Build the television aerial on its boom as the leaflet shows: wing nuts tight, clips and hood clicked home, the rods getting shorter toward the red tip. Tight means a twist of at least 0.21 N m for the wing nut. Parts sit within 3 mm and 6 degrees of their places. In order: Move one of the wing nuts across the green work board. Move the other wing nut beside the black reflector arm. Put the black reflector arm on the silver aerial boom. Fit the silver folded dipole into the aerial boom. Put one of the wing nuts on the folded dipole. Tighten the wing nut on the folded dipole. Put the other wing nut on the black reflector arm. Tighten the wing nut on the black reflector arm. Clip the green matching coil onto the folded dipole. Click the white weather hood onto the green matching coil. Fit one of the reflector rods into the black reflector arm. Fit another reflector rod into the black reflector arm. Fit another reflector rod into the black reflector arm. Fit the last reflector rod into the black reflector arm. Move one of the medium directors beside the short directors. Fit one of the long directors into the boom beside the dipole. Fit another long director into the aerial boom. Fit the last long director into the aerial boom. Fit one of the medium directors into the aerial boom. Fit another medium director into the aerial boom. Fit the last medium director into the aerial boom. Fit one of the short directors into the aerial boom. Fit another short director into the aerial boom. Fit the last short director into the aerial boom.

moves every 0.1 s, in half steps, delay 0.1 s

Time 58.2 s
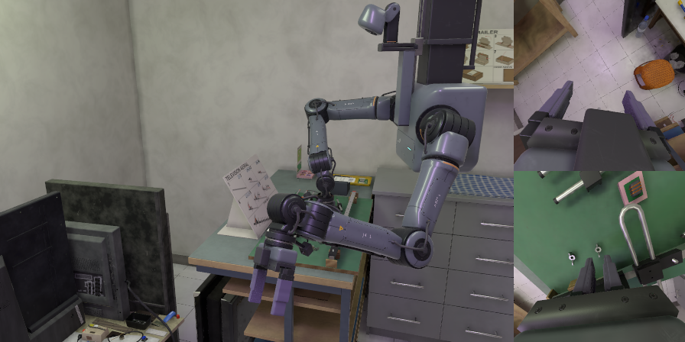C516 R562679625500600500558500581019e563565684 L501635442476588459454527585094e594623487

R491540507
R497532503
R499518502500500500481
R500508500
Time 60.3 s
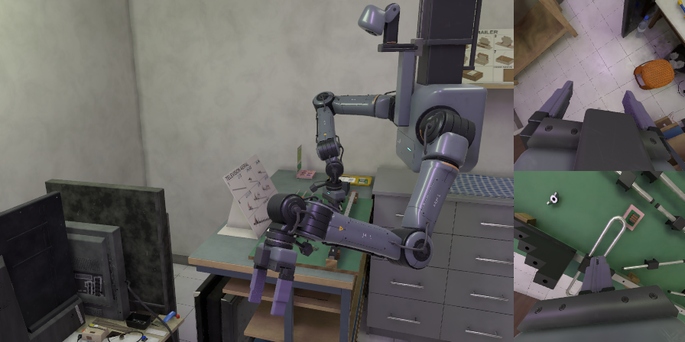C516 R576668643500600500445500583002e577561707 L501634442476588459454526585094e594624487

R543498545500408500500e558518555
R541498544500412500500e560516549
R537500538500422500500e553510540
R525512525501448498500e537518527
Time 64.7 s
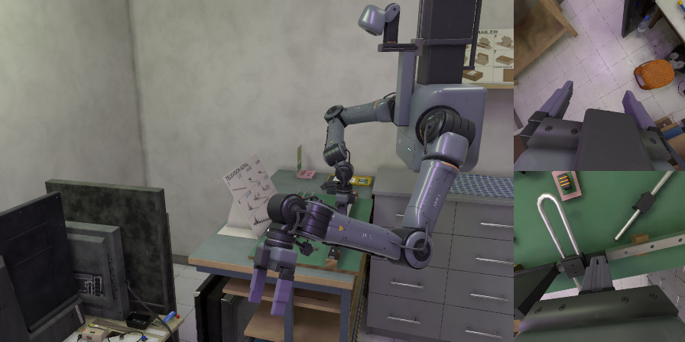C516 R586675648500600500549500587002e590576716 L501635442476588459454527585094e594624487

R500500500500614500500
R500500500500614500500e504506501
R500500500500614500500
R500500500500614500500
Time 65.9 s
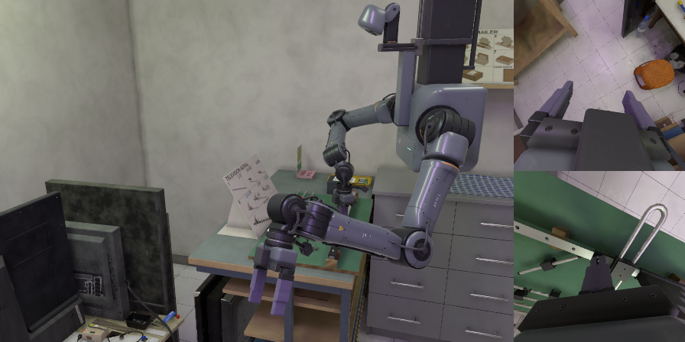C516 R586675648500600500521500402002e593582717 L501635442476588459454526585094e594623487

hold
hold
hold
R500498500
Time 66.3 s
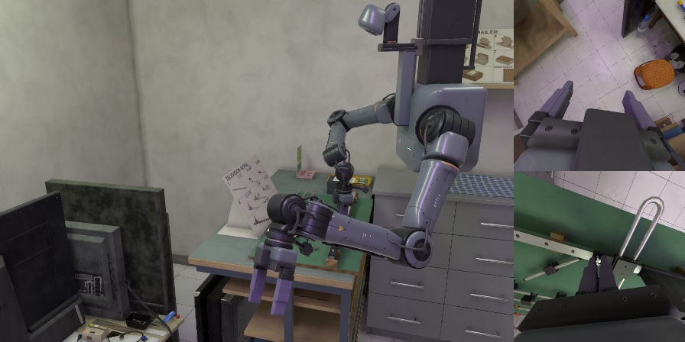C516 R586675648500600500516500401008e593582717 L501635442476588459454527585094e594623487

R500488500
R500480500500492500500
R498486499500450500500e493486502
R498496499500406500500e492488499
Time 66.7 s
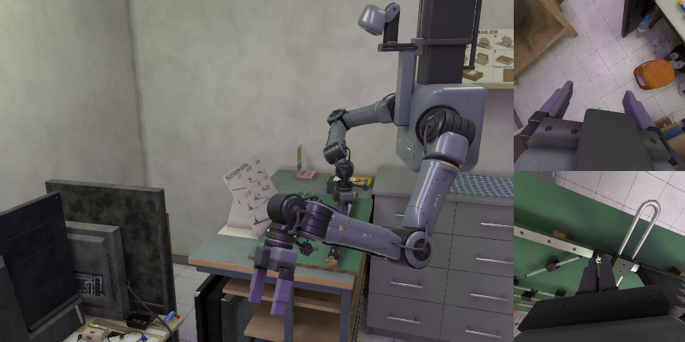C516 R586672648500600500532500405008e593580717 L501635442476588459454527585094e594623487

R500500500500388500500
R502500501500384500500
R502500501501382498500e494492500
R500500500501382498500
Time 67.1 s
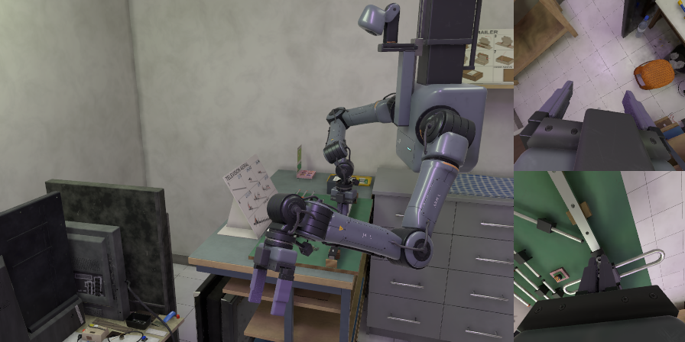C516 R586672648500600500589500454008e592579717 L501635442476588459454527585094e594624487

R498500499500384500500
R500500500500384500500e494490500
R500500500500384500500
R498500499500382500500
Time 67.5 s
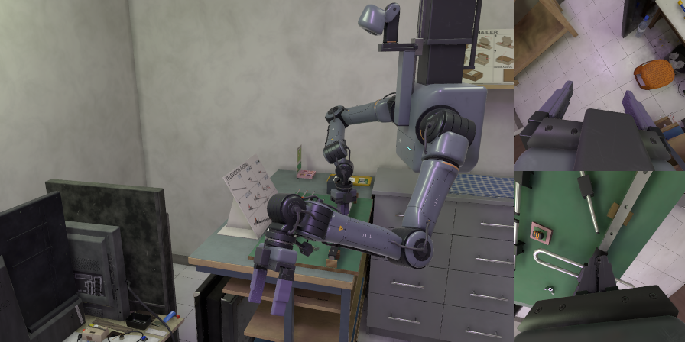C516 R586672648500600500591500541008e591577716 L501635442476588459454527585094e594623487

R500500500500382500500e494490500
R500500500500384500500
R500500500500384500500
R500502500498392499500
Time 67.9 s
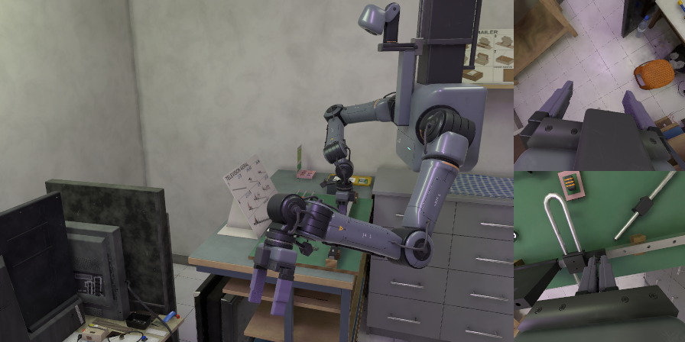C516 R586672648500600501525499597008e589575716 L501635442476588459454527585094e594623487

R500512500498434499500e498496499
R501518503500484500500e497502497
R500512500500542500500
R500504500500588500500
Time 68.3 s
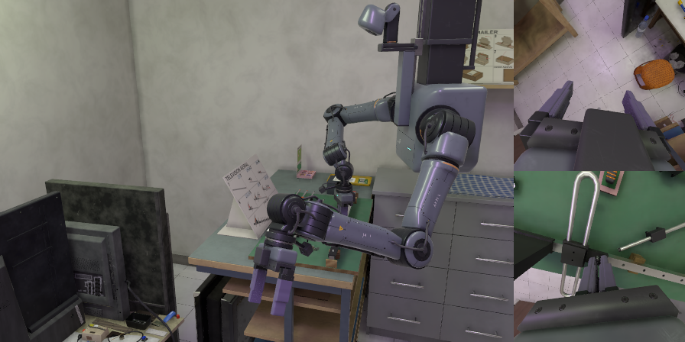C516 R586675648500600500490500600008e589575715 L501635442476588459454526585094e594623487

R500500500500606500500
R500500500500608500497
R500500500500608500500e503504499
R500500500500610500500
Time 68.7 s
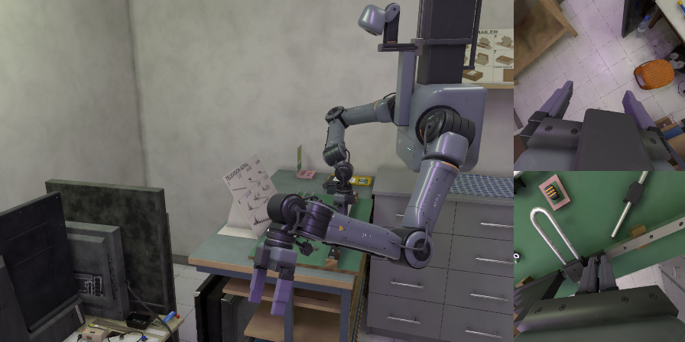C516 R586675648500600500565500576009e591578716 L501635442476588459454527585094e594623487

R500500500500610500500
R500500500500608500509
R500500500500608500500e503504499
R498500499500608500500
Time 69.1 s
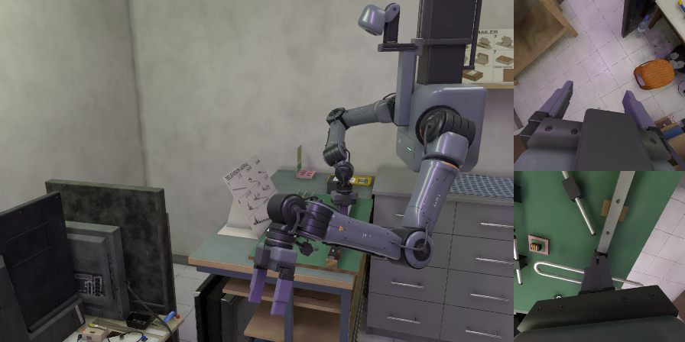C516 R586675648500600500600500503003e592579717 L501635442476588459454527585094e594623487

R498500499500608500500
R500500500500608500500
R500500500500608500500e503506499
R500500500500608500500
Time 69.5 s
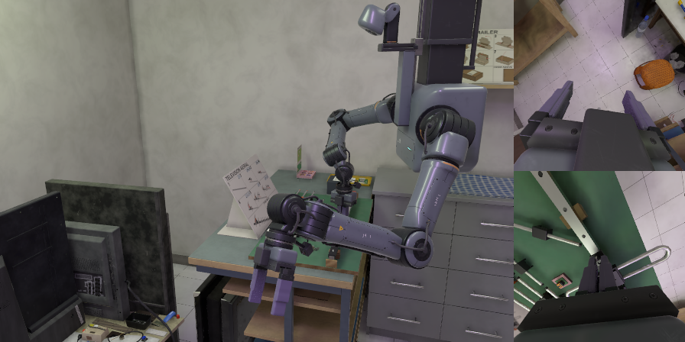C516 R586675648500600500569500428008e593581717 L501635442476588459454527585094e594623487

R500500500500608500500
R500500500500602500500
R500500500500562500500
R498500499500520500500
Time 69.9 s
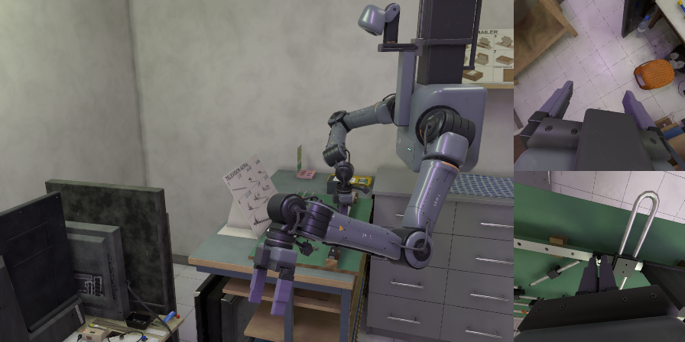C516 R586675648500600500501500400008e594583717 L501635442476588459454527585094e594624487

hold
hold
R500490500500478500500e495488502
R500480500500452500500e492480503
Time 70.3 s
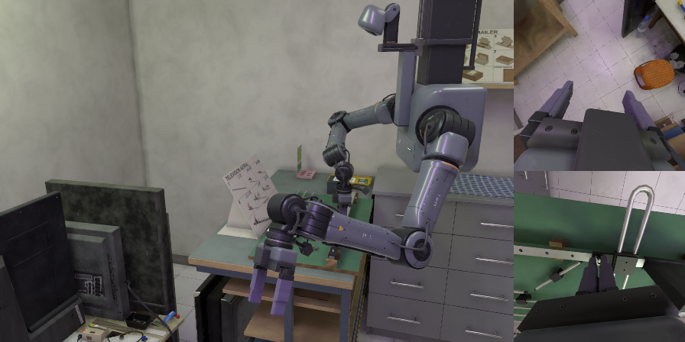C516 R586674648500600500504500400008e594582717 L501635442476588459454527585094e594624487

R500486500500422500500e489478500
R500496500500396500500e484476496
R500500500500386500500
R500500500500384500500e492486499
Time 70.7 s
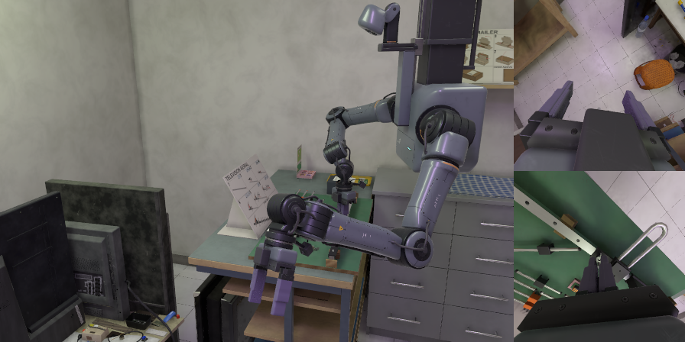C516 R586672648500600500569500428008e591578717 L501635442476588459454527585094e594624487

R500500500501382498500
R500500500500384500500
R500500500500384500500
R502500501500384500500e493490497
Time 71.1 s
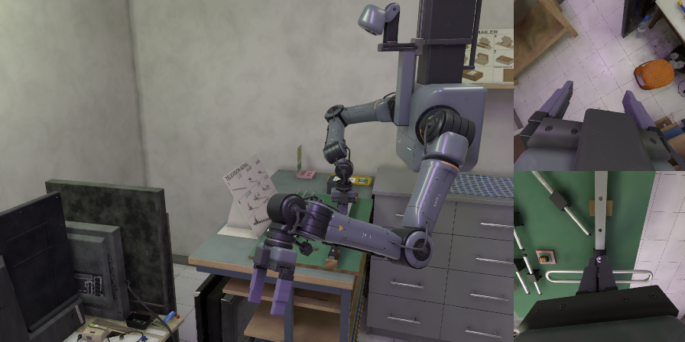C516 R586672648500600500600500498008e590576716 L501635442476588459454527585094e594623487

R500500500500384500500
R498498499500384500500
R500500500500384500500
R500500500500384500500e494490500
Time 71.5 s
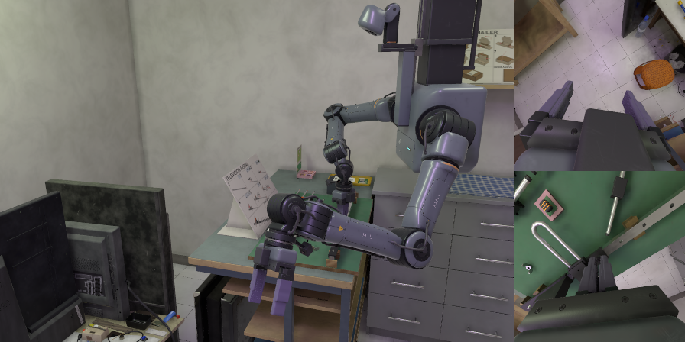C516 R586672648500600500564500577008e589575716 L501635442476588459454527585094e594624487

R499500502500384500500
R500504500500390500500
R500512500500432500500
R500516500500486500500e499506497
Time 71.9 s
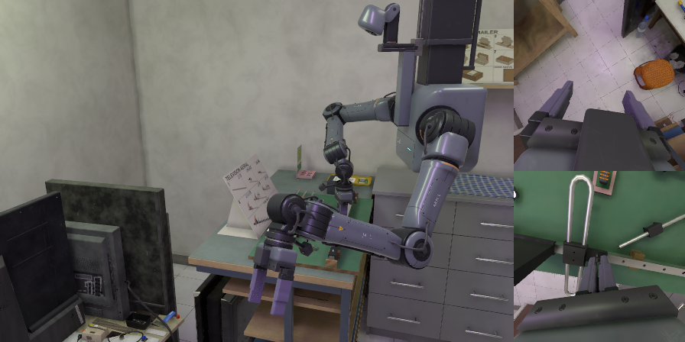C516 R586674648500600500485500599008e588574715 L501635442476588459454527585094e594624487

R500512500500544500500e500504500
R500504500500588500500e504506501
R500500500500606500500
R500500500500608500500
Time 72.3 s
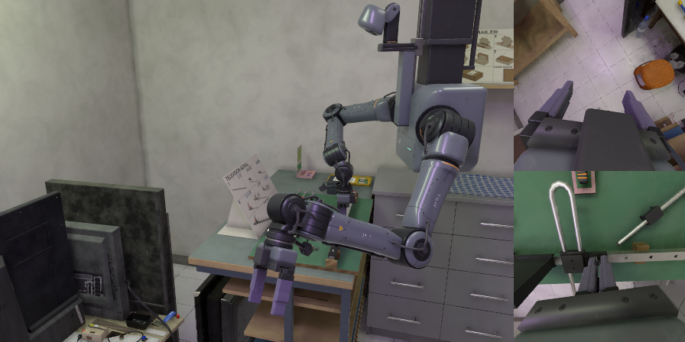C516 R586675648500600500529500596009e588575715 L501635442476588459454527585094e594623487

R500500500500608500500e506506502
R500500500500608500500
R500500500500608500500
R500500500500608500500
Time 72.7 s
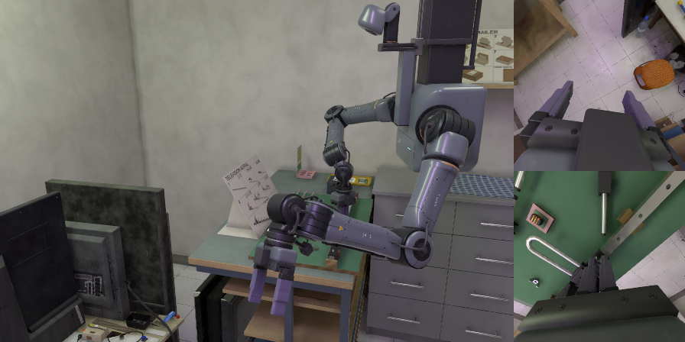C516 R586675648500600500590500543009e590577716 L501635442476588459454526585094e594623487

R500500500500608500500e503504499
R500500500500610500500
R500500500500608500500
R500500500500608500500
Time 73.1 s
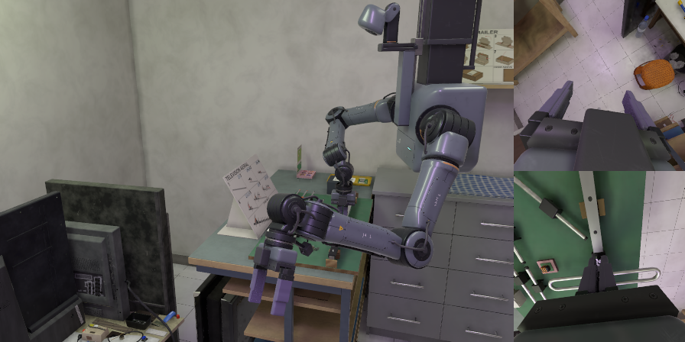C516 R586675648500600500593500462008e591578716 L501635442476588459454526585094e594623487

R498500499500608500500e501504498
R498500499500608500500
R498500499500610500500
R500500500500598500500
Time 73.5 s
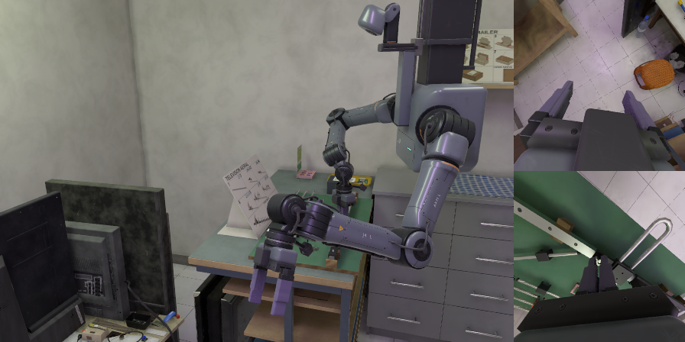C516 R586675648500600500535500406008e592580717 L501635442476588459454526585094e594623487

R500490500500540500500
R500482500500474500500
R500486500500424500500e492484499
R500496500500396500500e492486499
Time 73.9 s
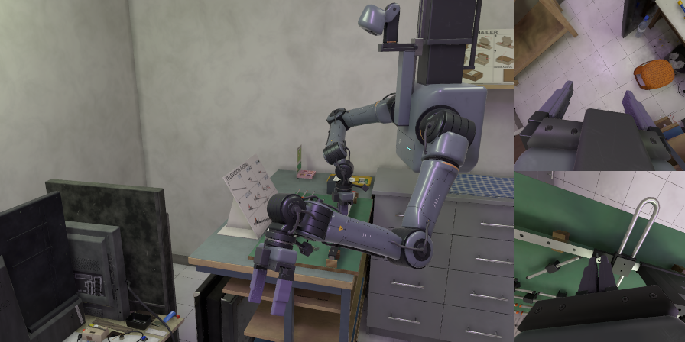C516 R586673648500600500532500405008e592579717 L501635442476588459454526585094e594623487

R500500500500386500500
R500500500500384500500
R500500500500384500500e493490497
R500500500500384500500
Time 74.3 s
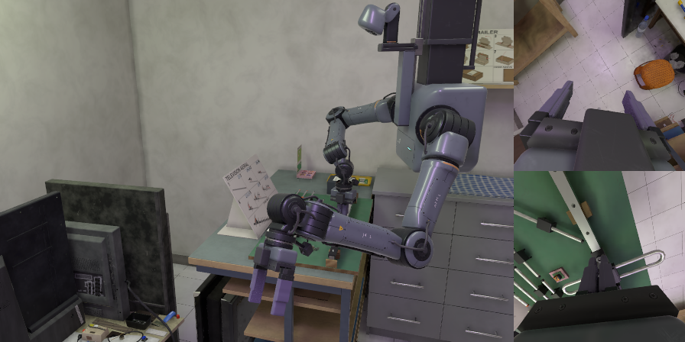C516 R586673648500600500589500455008e592578717 L501635442476588459454527585094e594623487

R500500500500384500500
R500500500500384500500
R500500500500382500500e493490497
R500500500500382500500
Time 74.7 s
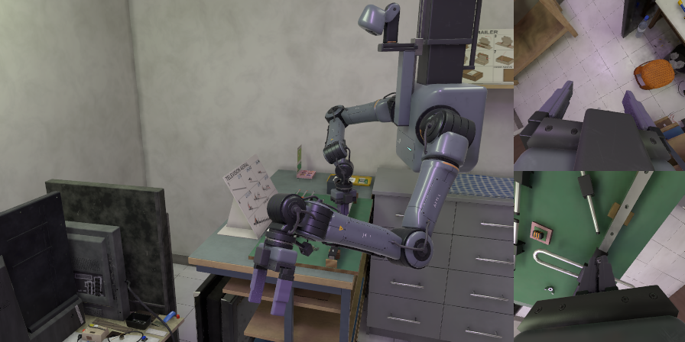C516 R586673648500600500591500541008e591577716 L501635442476588459454527585094e594623487

R500498500500384500500
R500500500500384500500
R500502500500384500500e493490497
R500504500500392500500
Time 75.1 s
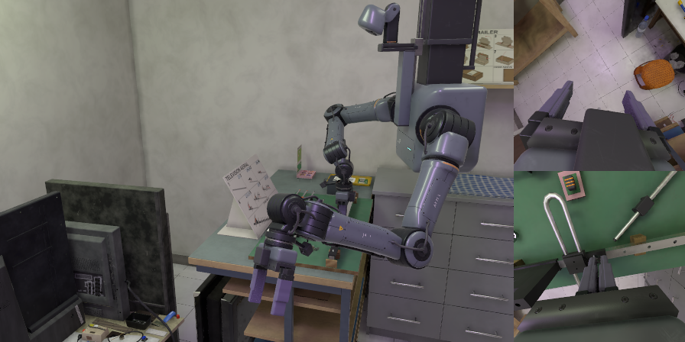C516 R586673648500600500525500597008e589575716 L501635442476588459454527585094e594623487

R500510500500432500500
R502516501500484500500
R500512500500544500500
R498504499500588500500
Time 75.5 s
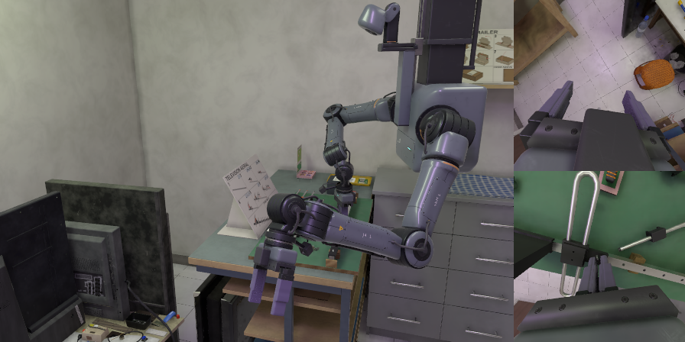C516 R586675648500600500499500600008e589576715 L501635442476588459454527585094e594623487

R500500500500606500500e505506504
R500500500500608500500
R500500500500608500500
R500500500500610500500e506504502
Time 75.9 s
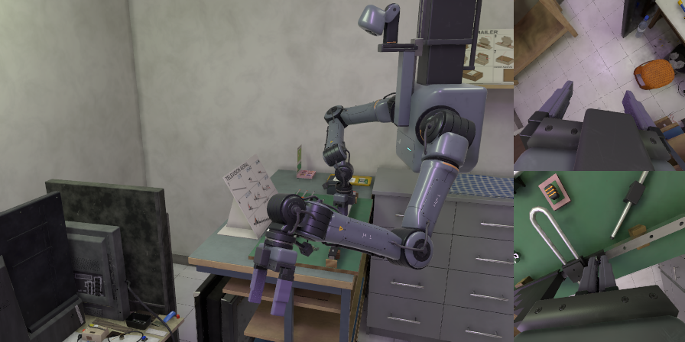C516 R586675648500600500565500576008e590577716 L501635442476588459454526585094e594624487

R500500500500608500500
R500500500500608500500
R500500500500608500500
R500500500500608500500e501506496
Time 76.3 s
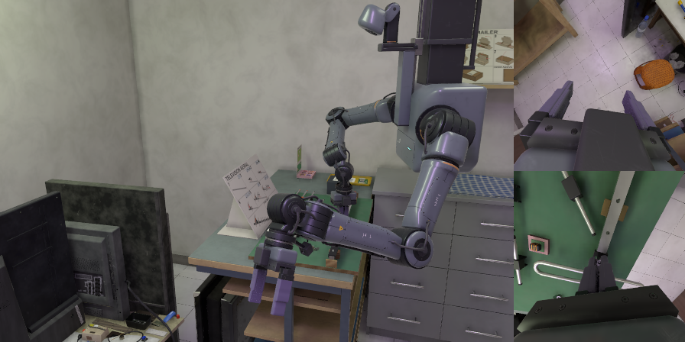C516 R586675648500600500600500503008e591579716 L501635442476588459454526585094e594623487

R500500500500608500500
R500500500500608500500
R500500500500610500500
R500500500500608500500e503504499
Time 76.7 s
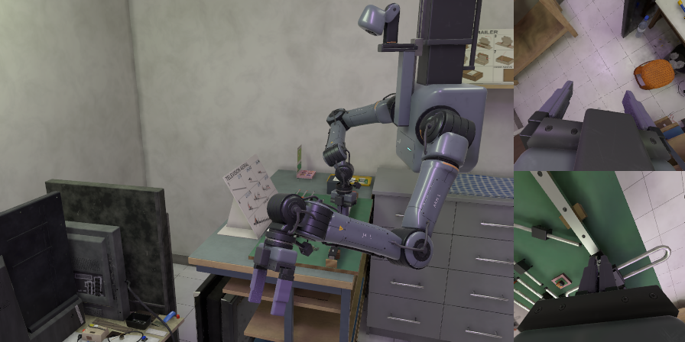C516 R586675648500600500562500421009e593581717 L501635442476588459454527585094e594624487

R500502500500608500500
R500502500500600500500
R500500500500562500500
R500500500500522500500
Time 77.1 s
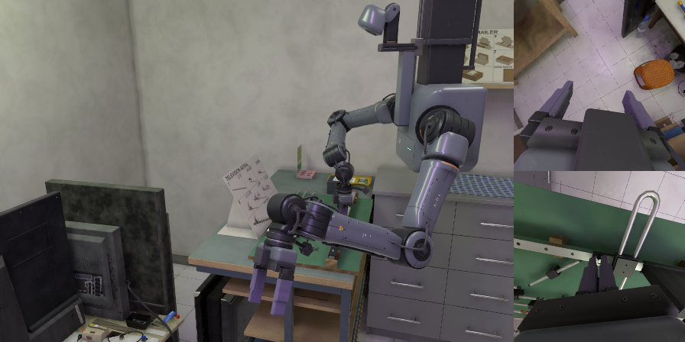C516 R586675648500600500501500400008e593582717 L501635442476588459454527585094e594623487

hold
hold
R500490500500478500500
R500480500500450500500
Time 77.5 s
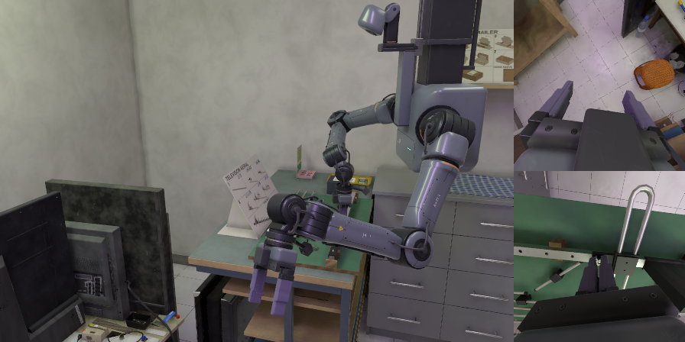C516 R586675648500600500499500400008e594582717 L501635442476588459454527585094e594623487

R500484500500420500500e493482502
R499496502500396500500e494486500
R498500499500386500500
R500500500501384498500
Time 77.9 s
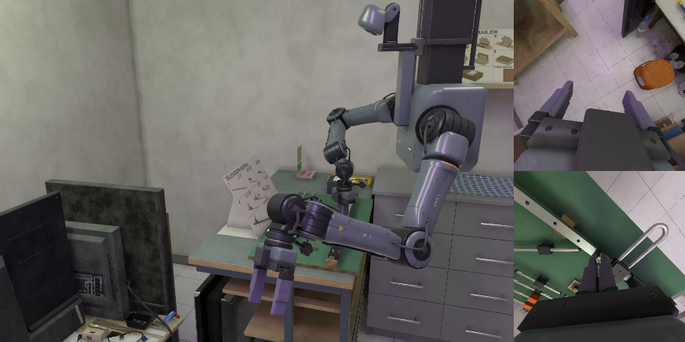C516 R586673648500600500561500421008e593579717 L501635442476588459454527585094e594623487

R500500500501384498500e493494497
R500500500500384500500
R500500500500384500500e494492500
R500500500500384500500
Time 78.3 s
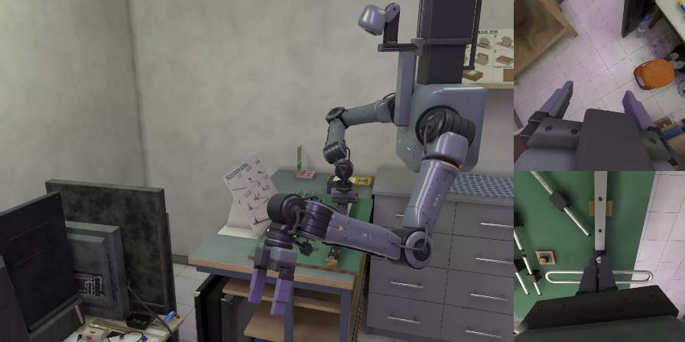C516 R586673648500600500600500509008e591578717 L501635442476588459454527585094e594624487

R498500499500384500500e494492500
R500500500500384500500
R500500500500384500500e494490500
R500500500500384500500
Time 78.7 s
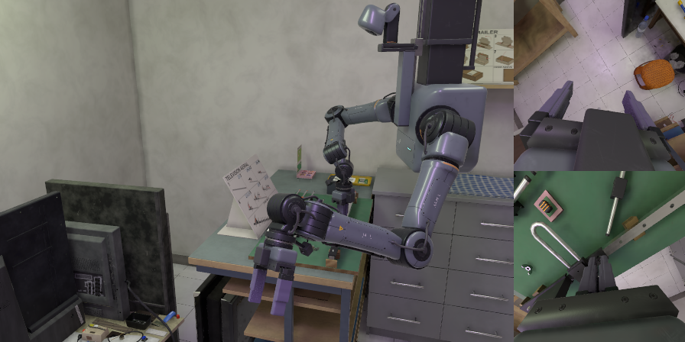C516 R586673648500600500564500577008e590577716 L501635442476588459454527585094e594623487

R500500500500384500500
R500502500498390499500e497492497
R500510500498432499500
R500518500500486500500
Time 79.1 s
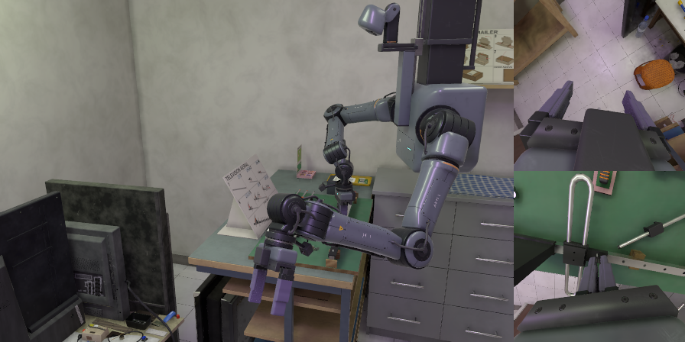C516 R586674648500600500485500599008e589575716 L501635442476588459454527585094e594623487

R500514500500544500500
R500504500500588500500
R502500501500606500500e506506502
R502500501500608500500
